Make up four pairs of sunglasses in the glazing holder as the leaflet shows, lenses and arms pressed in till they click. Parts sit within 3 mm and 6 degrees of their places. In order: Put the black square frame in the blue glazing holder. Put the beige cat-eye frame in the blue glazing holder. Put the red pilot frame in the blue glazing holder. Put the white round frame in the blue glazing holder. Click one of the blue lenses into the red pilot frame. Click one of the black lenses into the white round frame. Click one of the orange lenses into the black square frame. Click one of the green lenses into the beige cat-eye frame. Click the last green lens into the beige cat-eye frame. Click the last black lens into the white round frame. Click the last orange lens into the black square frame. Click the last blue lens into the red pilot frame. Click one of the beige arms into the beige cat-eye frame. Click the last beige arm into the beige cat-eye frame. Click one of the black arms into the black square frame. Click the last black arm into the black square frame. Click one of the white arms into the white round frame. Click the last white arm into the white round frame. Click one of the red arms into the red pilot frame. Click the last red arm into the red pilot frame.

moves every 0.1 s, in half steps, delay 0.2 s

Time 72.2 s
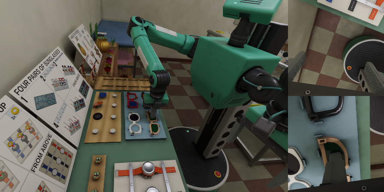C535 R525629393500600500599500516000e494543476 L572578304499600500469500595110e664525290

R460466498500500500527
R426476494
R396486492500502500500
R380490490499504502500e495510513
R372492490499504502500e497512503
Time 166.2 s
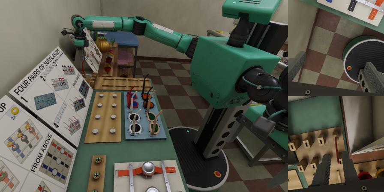C535 R411601483500600500488500599022e496547522 L572578304499600500469500595110e665525290

R503514503
R503506503
hold
hold
R502498501500500500478
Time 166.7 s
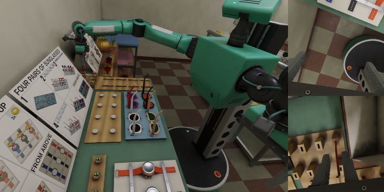C535 R411608483500600500488500599022e496551523 L572578304500600500469500595110e665525290

hold
hold
hold
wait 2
R502472501
R502442501
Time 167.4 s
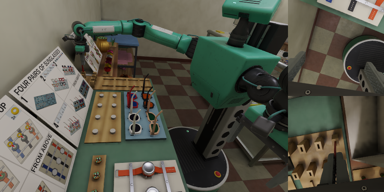C535 R411608483500600500488500599003e496551523 L572578304500600500469500595110e665525290

R503406499
R503386499
R502378501
R502388501
R507414498
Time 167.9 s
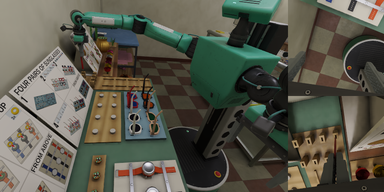C535 R411587483500600500488500599003e497541519 L572578304500600500469500595110e665525290

R518444492
R544478480e515480529
R572502467
R595516456
R606520447
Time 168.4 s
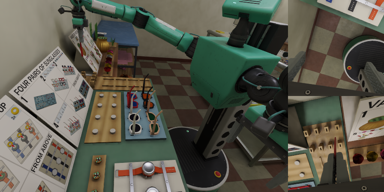C535 R415571480500600501488499599003e499534519 L572578304500600500469500595110e665525290

R612522443
R615524442e518498538
R614528444e514496526
R612530443497500497500
R612534445
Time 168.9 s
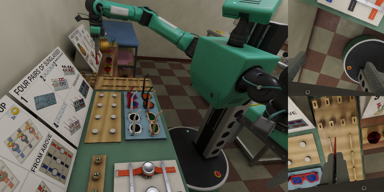C535 R446577465499600501487499599003e506533536 L572578304500600500469500595110e665525290

R612538445
R610540444
R607540445e493498485
R596538452e492494480
R580532461
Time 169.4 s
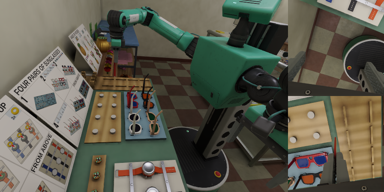C535 R472586451499600501488499599003e506534538 L572578304500600500469500595110e665525290

R551532476
R525530490
R509518499
R504506501
hold
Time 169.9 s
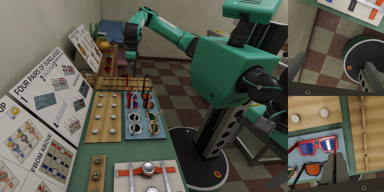C535 R489595442500600501488499599003e504534534 L572578304500600500469500595110e665525290

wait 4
R501498503
hold
hold
R508516503
R513532505
R511534504
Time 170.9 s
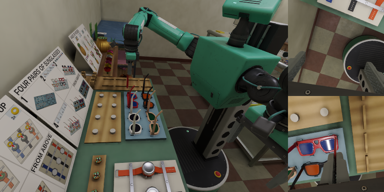C535 R489596442500600500488500599003e504535534 L572578304500600500469500595110e665525290

R506526502
R501520503
R501516503
R501516503e498502499
R501520503
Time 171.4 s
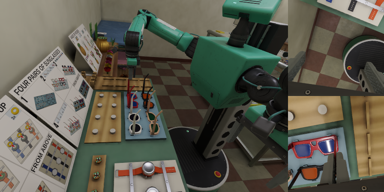C535 R491604442500600500488500599003e503538534 L572578304500600500469500595110e665525290

hold
hold
hold
hold
R501508503
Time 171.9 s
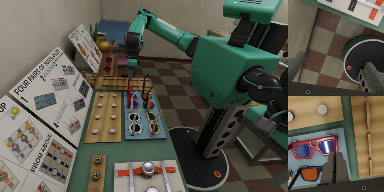C535 R491604442500600500488500599003e503538534 L572578304499600500469500595110e664525290

R501500503500500500512
hold
hold
R503496503
R501490503
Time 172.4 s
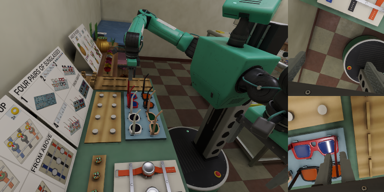C535 R491604442500600500488500599015e503538534 L572578304500600500469500595110e665525290

R501470503
R502446501500500500540
R506426496500500500540e510466495
R513422488500500500540e509460486
R536438466500500500540
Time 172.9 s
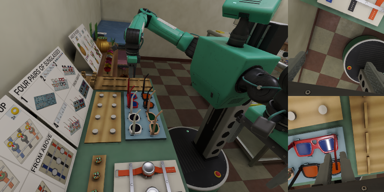C535 R491596442500600500488500599027e505533534 L572578304500600500469500595110e665525290

R558460447500500500540
R575474427500500500533
R586478416e489460413
R590478411e494456404
R589478413e498460401
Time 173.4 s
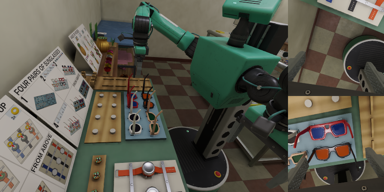C535 R505584429500600500488500599110e503523519 L572578304500600499469500595110e665525290

R584480420e503466405
R574482431e507472415
R554486451e508482437
R534492470e504490459
R516496487
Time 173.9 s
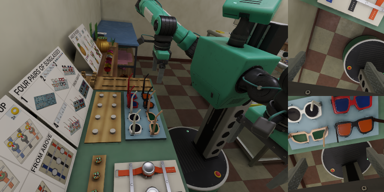C535 R525579409500600501488499599110e504515499 L572578304500600500469500595110e664525290

hold
hold
hold
hold
hold
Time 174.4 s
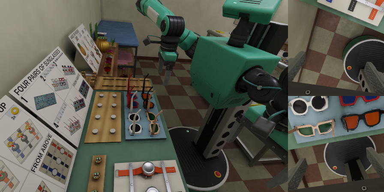C535 R529578404500600500488500599110e505513493 L572578304500600500469500595110e664525290

hold
hold
hold
hold
hold
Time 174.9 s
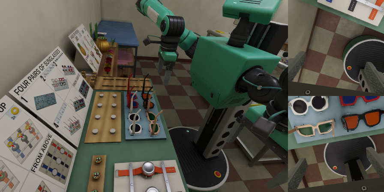C535 R529578404500600500487500599110e505513493 L572578304499600500469500595110e665525290

done
